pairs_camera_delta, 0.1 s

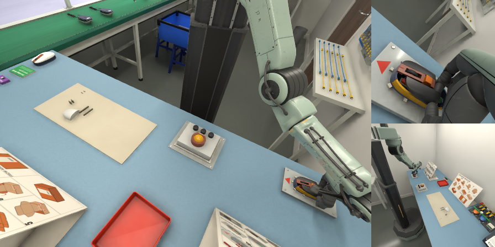R 480 262 623, 2 71 71, 56 -59 58, 6, tips 22 37 129, 24 72 131, 8 54 78, -14 50 69. Base. Camera 621, 11 -64 -76

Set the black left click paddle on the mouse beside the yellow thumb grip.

position x=+0 y=+0 z=+0 grip=-4 thumb thumb_x=+0 thumb_y=+2 thumb_z=-1 index index_x=+0 index_y=-2 index_z=-1 middle middle_x=+0 middle_y=-1 middle_z=+1 ring ring_x=+0 ring_y=+0 ring_z=+1 | base forward=+0 left=+0 turn_left=+0.0
